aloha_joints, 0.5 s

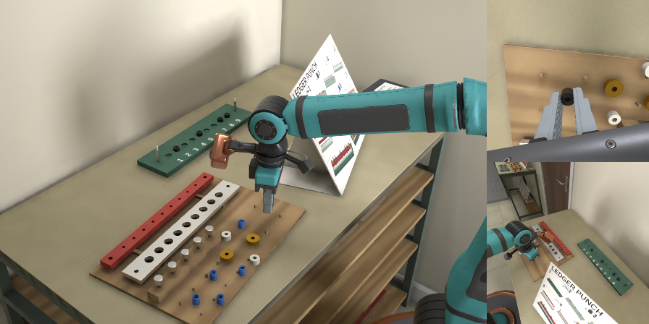R joints -21 -15 119 0 75 -6, 470 154 69, 0 0 -100, -45 89 0, 16. Base. Camera -144 1001 878, 53 -65 -55, -78 -63 0
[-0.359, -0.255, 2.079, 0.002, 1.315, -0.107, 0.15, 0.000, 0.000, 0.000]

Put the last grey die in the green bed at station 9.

[-0.226, -0.012, 1.780, -0.003, 1.373, -0.746, 0.00, 0.000, 0.000, 0.000]
